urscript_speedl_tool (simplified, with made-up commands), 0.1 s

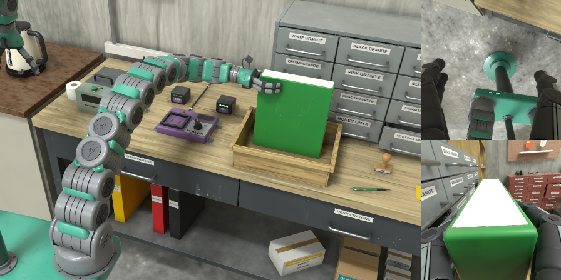R 263 791 1457, 95 0 -33, -33 0 -95, 50, tips 0 -33 145, 12 34 146, -12 34 146. L -656 769 1466, -1 100 0, 99 1 -13, 126, tips 0 75 145, 12 -74 147, -12 -74 147. Camera 1648, 1 58 81, 100 -2 0

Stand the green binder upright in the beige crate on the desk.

right: speedl(in_tool([-0.013, -0.001, -0.013, 0.00, -0.04, 0.02]), a=5)
right: rq_move(184)
right: set_thumb([0.000, -0.039, 0.025])
right: set_index([0.000, 0.028, 0.014])
right: set_middle([0.000, 0.033, 0.017])
left: speedl(in_tool([0.000, 0.000, 0.000, 0.00, 0.00, 0.00]), a=5)
left: rq_move(0)
left: set_thumb([0.000, 0.000, 0.000])
left: set_index([0.000, 0.000, 0.000])
left: set_middle([0.000, 0.000, 0.000])
